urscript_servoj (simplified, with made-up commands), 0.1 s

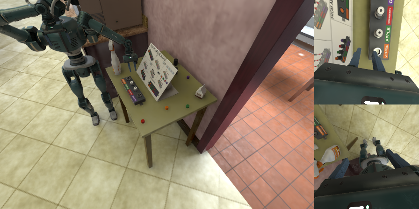R joints 135 13 -86 97 -45 97 -91, 288 16 381, 0 0 -100, 0 -100 0, 110. L joints 127 -5 125 113 85 52 78, 411 460 128, 33 1 -94, -2 -100 -2, 33. Torso joints 494. Base. Camera 1412 316 907, -59 21 -78, 33 94 1
right: servoj([2.3534, 0.2287, -1.5037, 1.6972, -0.7770, 1.6879, -1.5955])
right: rq_move(0)
left: servoj([2.2221, -0.0866, 2.1856, 1.9698, 1.4785, 0.9116, 1.3654])
left: rq_move(179)
set_torso([0.494])
set_base([0.000, 0.000, 0.0000])

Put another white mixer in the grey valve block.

left: servoj([2.2866, -0.0149, 2.1141, 2.0863, 1.4440, 0.9483, 1.1211])
